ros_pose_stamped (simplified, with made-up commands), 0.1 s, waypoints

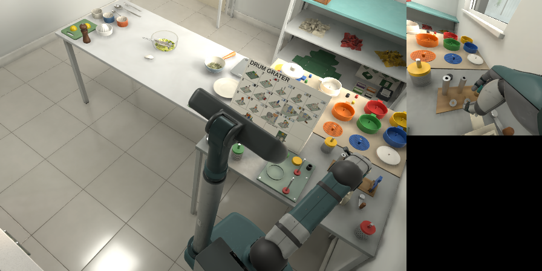R 789 44 973, 13 32 -94, 91 -41 -1, 20, tips 15 22 125, 15 71 125, 7 43 74. Base. Camera -336 -53 2150, 45 44 -78, 77 -64 7
pose: {position: {x: 0.7894, y: 0.0436, z: 0.9732}, orientation: {x: -0.826, y: -0.536, z: -0.144, w: 0.100}}
gripper: {position: 0.0198}
thumb: {thumb_x: 0.0149, thumb_y: 0.0225, thumb_z: 0.1246}
index: {index_x: 0.0153, index_y: 0.0714, index_z: 0.1253}
middle: {middle_x: 0.0066, middle_y: 0.0431, middle_z: 0.0739}
base: {forward: 0.0000, left: 0.0000, turn_left: 0.000}

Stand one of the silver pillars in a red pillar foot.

pose: {position: {x: 0.8451, y: 0.0354, z: 0.9787}, orientation: {x: -0.825, y: -0.537, z: -0.148, w: 0.096}}
thumb: {thumb_x: 0.0147, thumb_y: 0.0224, thumb_z: 0.1243}
index: {index_x: 0.0152, index_y: 0.0707, index_z: 0.1252}
middle: {middle_x: 0.0066, middle_y: 0.0432, middle_z: 0.0741}
